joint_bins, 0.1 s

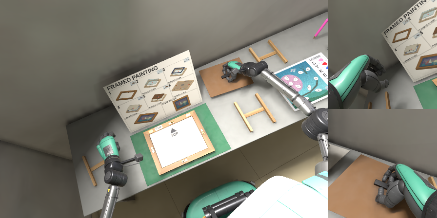R joints 73 41 -64 56 78 -43 20, 718 -279 17, 4 36 -93, 100 -10 1, 9, tips 18 29 106, 18 63 108, 6 43 74, -10 40 66, -22 39 60. L joints 41 87 -37 120 29 -42 66, 577 364 166, 47 4 -88, -88 -8 -47, 20, tips 15 -29 125, 21 -64 125, 4 -64 125, -12 -65 121, -27 -67 109. Torso joints 197. Base. Camera 235 124 1009, 42 -2 -91, -37 -92 -15

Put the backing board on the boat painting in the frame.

128 128 128 128 128 128 128 13 127 129 128 128 127 128 128 128 128 128 128 128 128 128 128 128 128 128 128 128 128 128 54 128 128 128 128 128 128 128 128 128 128 128 128 128 128 128 128 128 128 128
